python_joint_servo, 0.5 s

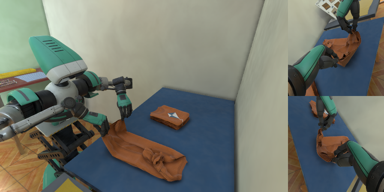R joints 111 58 -77 134 -107 65 -139, 474 -54 108, 9 7 -99, 76 63 12, 0, tips 16 41 125, 22 57 125, 4 53 126, -12 48 121, -27 50 110. L joints 84 63 -49 134 75 -73 27, 479 108 108, 9 -6 -99, -76 65 -11, 0, tips 15 -55 122, 20 -62 126, 5 -38 120, -12 -47 121, -28 -50 109. Torso joints 102. Base. Camera 957 -482 585, -45 79 -41, 87 50 1
right.servo_j([1.929, 1.010, -1.338, 2.332, -1.867, 1.140, -2.430])
right.gripper.move(0.000)
right.move_thumb(0.016, 0.041, 0.125)
right.move_index(0.022, 0.057, 0.125)
right.move_middle(0.004, 0.053, 0.126)
right.move_ring(-0.012, 0.048, 0.121)
right.move_little(-0.027, 0.050, 0.110)
left.servo_j([1.468, 1.092, -0.847, 2.338, 1.308, -1.273, 0.467])
left.gripper.move(0.000)
left.move_thumb(0.015, -0.055, 0.122)
left.move_index(0.020, -0.062, 0.126)
left.move_middle(0.005, -0.038, 0.120)
left.move_ring(-0.012, -0.047, 0.121)
left.move_little(-0.028, -0.050, 0.109)
torso.move(0.102)
base.move(0.000, 0.000, 0.000)

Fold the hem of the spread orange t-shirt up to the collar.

right.servo_j([1.961, 0.938, -1.302, 2.122, -1.854, 1.116, -2.503])
right.move_thumb(0.022, 0.088, 0.094)
right.move_index(0.019, 0.032, 0.113)
right.move_middle(0.005, 0.039, 0.118)
right.move_ring(-0.012, 0.048, 0.122)
left.servo_j([1.550, 0.969, -0.835, 2.114, 1.284, -1.286, 0.395])
left.move_thumb(0.022, -0.091, 0.096)
left.move_index(0.020, -0.034, 0.113)
left.move_middle(0.006, -0.036, 0.118)
left.move_ring(-0.012, -0.048, 0.121)
